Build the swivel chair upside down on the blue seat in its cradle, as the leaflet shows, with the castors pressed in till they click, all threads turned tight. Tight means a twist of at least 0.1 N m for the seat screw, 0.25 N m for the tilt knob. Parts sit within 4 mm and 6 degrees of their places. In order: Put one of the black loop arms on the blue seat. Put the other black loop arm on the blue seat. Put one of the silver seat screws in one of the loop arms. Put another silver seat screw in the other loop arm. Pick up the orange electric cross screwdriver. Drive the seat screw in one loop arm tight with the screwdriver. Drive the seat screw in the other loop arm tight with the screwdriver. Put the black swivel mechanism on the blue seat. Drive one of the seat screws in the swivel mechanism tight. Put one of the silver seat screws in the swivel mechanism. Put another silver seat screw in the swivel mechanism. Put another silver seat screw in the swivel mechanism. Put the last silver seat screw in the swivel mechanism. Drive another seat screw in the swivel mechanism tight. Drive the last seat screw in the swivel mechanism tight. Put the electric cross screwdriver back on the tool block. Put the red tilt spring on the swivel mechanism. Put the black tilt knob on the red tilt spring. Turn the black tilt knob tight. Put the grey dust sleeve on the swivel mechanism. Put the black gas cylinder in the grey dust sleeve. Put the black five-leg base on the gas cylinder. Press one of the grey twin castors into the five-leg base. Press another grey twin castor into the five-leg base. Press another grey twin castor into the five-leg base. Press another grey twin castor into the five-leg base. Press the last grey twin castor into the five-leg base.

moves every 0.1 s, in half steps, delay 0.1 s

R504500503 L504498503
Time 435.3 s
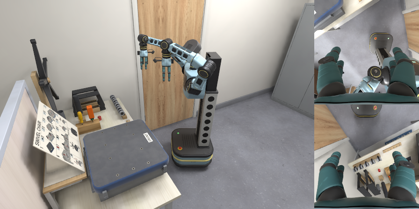C531 R470629626500600500498500400112t519434631i519566631m481566631r481434631e529605664 L515623551500600500502500600112t519566631i519434631m481434631r481566631e578600523

L502500504
L500502512507494501500
L498508526520486503500e506504494
L494512544538474502500e513508491
L492510564556460502500e520514487
L488502582576446497500e524520482
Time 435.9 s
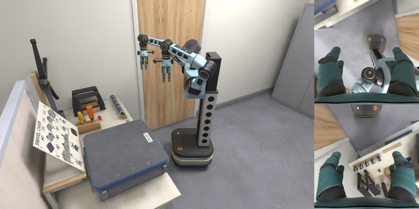C531 R471629626500600500498500400112t519434631i519566631m481566631r481434631e529605664 L513625559497598522487478597112t519566631i519434631m481434631r481566631e579601521

L482484596596430488500e530526479
L473460604615414473500e534530475
L460426597634400454500e535536472
L445392574651392431500e536544466
L425366530670388407500e538550465
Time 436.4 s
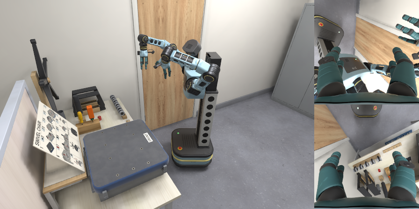C531 R471629626500600500498500400112t519434631i519566631m481566631r481434631e529605664 L507615578484559579435434536112t519566631i519434631m481434631r481566631e586607517

L404360470687392379500e539556463
L383378407702402357500
L371412347714414346500
L372448308716426352500
L390484291704434365500
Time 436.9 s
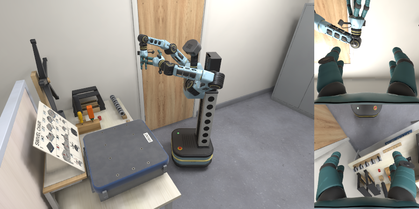C531 R471629626500600500498500400112t519434631i519566631m481566631r481434631e529605664 L482589560434475571427545448112t519566631i519434631m481434631r481566631e593618511

R502498504 L418524301692442379500e524546482
L449566327681450385500e519546480
L480606367671458388500e515550478
L507630412660468392500e513546482
L530638451645474398500e517530493
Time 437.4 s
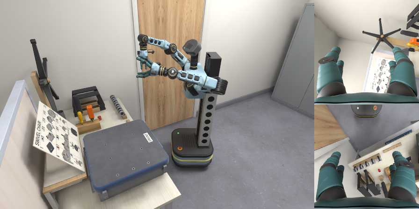C531 R470629626500600500498500400112t519434631i519566631m481566631r481434631e529605664 L470603525401496513502591542112t519566631i519434631m481434631r481566631e597627507

L550640487627478403500e516518500
L563636507609482408500e517516502
L568626513594484417500e517514502
L568608511579486427500e515512503
L559582509560488442500e514508504
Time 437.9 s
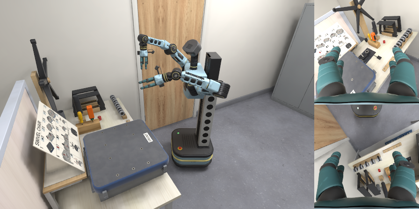C531 R470628626500600500498500400112t519434631i519566631m481566631r481434631e529605664 L481631524412545517530523593112t519566631i519434631m481434631r481566631e601631507

L546554509540492457500e508504502
L527530508e503502501
L513512507509498488500
hold
hold
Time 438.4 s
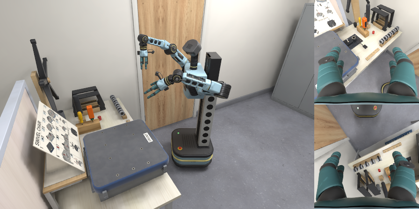C531 R470629626500600500498500400112t519434631i519566631m481566631r481434631e529605664 L487639525421557523528500596112t519566631i519434631m481434631r481566631e603632508

L503498501
hold
hold
hold
L504498503
L505496504
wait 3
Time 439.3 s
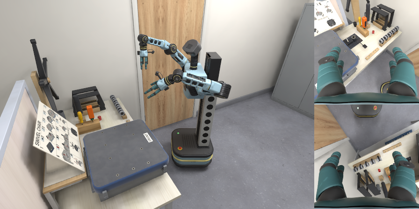C531 R470629626500600500498500400112t519434631i519566631m481566631r481434631e529605664 L487638525421557523528500596112t519566631i519434631m481434631r481566631e603631508

hold
B502500505
B506502517
B512503532
B517505546
B521506557
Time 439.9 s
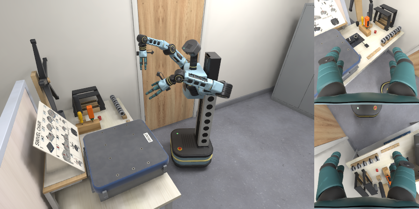C531 R467628617500600500504500400112t519434631i519566631m481566631r481434631e521606657 L491638518420557518522500598112t519566631i519434631m481434631r481566631e608632508

B524508566
B526508571
B526509573
B526508571
B524507565
